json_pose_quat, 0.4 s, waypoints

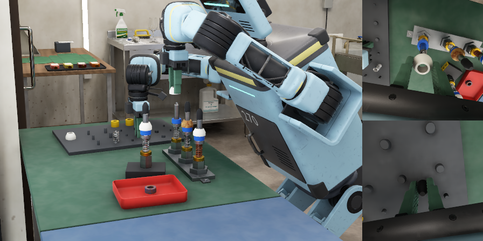R 416 -295 25, -1 0 -100, 1 100 0, 16. L 354 -98 219, -1 0 -100, 1 100 0, 34. Base. Camera 882 1385 531, -34 -91 -25, -94 35 1
{"right": {"position": [0.416, -0.295, 0.025], "rotation": [0.003, -0.004, -1.000, 0.000], "gripper": 0.016}, "left": {"position": [0.354, -0.098, 0.219], "rotation": [0.003, -0.003, -1.000, -0.002], "gripper": 0.034}, "base": [0.000, 0.000, 0.000]}

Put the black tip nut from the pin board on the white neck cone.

{"right": {"gripper": 0.000}, "left": {"position": [0.350, -0.098, 0.188], "rotation": [0.003, -0.004, -1.000, -0.002], "gripper": 0.000}}
